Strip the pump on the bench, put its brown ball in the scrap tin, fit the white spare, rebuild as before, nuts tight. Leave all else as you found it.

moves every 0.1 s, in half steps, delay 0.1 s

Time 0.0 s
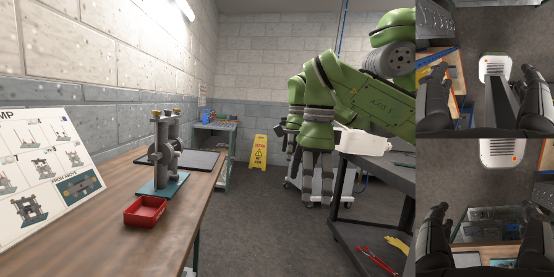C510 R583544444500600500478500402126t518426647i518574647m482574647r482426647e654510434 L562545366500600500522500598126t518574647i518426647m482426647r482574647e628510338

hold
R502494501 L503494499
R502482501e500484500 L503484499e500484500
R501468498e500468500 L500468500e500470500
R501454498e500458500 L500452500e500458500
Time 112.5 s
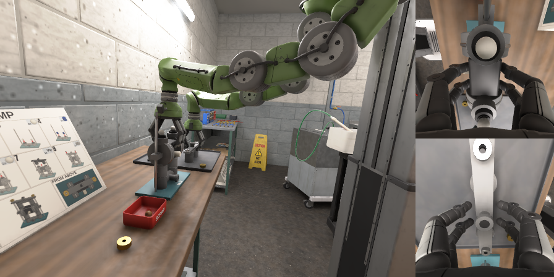C510 R483561519500600500598500482044t519470646i518530646m482530646r482470647e549491479 L466540434499600494401500517047t519531646i518468645m482468646r482531646e530480391

L503494497
hold
Rt500501500i500499500m500499500r500502499 L503500497t499470490i499544479m499544481r499455478
Rt500507500i500493500m500493500r500508499 Lt500487497i500521494m500520495r500479494
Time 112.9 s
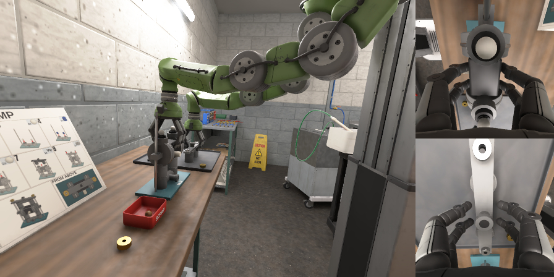C510 R483561519500600500598500482044t519470646i518530646m482530646r482470647e549491479 L466540434499600494401500517047t519531646i518468645m482468646r482531646e530480391

Rt500511500i500489500m500489500r500511500 Lt500501500i500500501m500500501r500500501
Rt500507499i500489498m500489498r500511498 Li500499500m500499500r500501500
Rt499500500i500499500m500499500r500500501 Lt500501500i500499500m500499500r500501500
Rt500504499i500494499m500495499r500506499e492474503 L503486497t500501500i500499500m500499500r500501500e497502501
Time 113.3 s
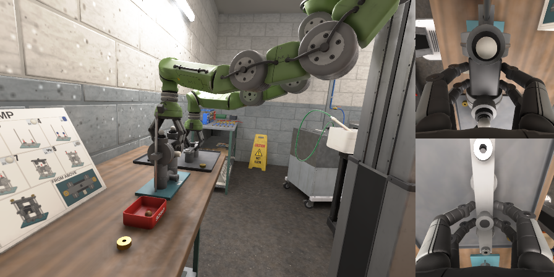C510 R483561519500600500598500482028t518477646i518522646m482522646r482478646e549491479 L466540434499600494401500517052t519534646i518466646m482466647r482534646e530480391

R501496498t500519493i500474489m500474489r500527489 L503466497t500503500i500497500m500497500r500503500
R502484496t500531485i500457476m500457476r500543475 L503434497t500503500
R503468497t500534481i500454469m500454470r500546469 L504408495t500502500
R500440496t500531484i500457474m500457474r500543473 L502384496m500498500
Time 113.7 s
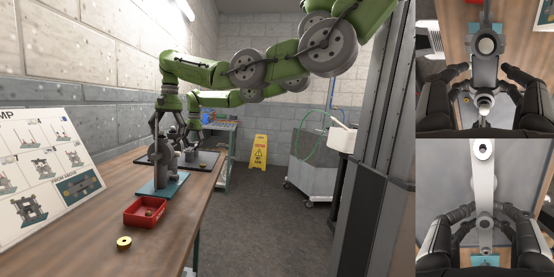C510 R483560519500600500598500482023t518480646i518520646m482520645r482480646e549488479 L466531434499600494401500517057t519537646i518464646m482464647r482536646e530479391

R500416491t500528485i500460476m500460477r500540476 L502378495r500501500
R494400480t500527487i500461478m500461479r500539478 L502392481t499501501i500499501r500501500
R485396469t500526487i500462479m500462479r500538479 L500416461
R477400453m500463480 L493452427501500498500
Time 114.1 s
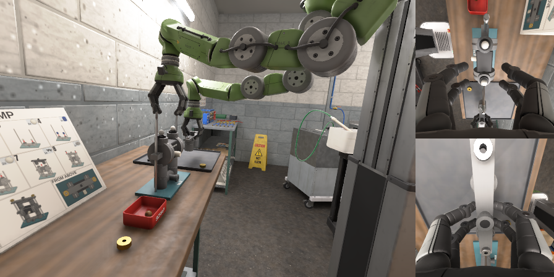C510 R481541516499600500598501482023t518481645i518520646m482520646r482481646e549482477 L466507431498600494401499517060t518538647i518462647m482462647r482537646e529465391

R468406440t500526488r500537480 L488480394503500497500
R464412429 L488498374
R462412424 L486502369503500499500
R462414424t500525488i500463480 L488504370503500499500
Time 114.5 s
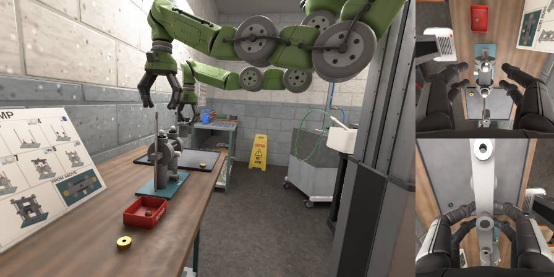C510 R475526505500600500598501482023t518480645i518520646m482520646r482481646e546476474 L464505411499600497402499517060t518538647i518462647m482462647r482537646e530465381

R462416424 L488504370503498499500
R465424421m500464481r500536480 L490506380503492499500
R468434415 L491510389501484498500
R471450408 L492518405501466498500
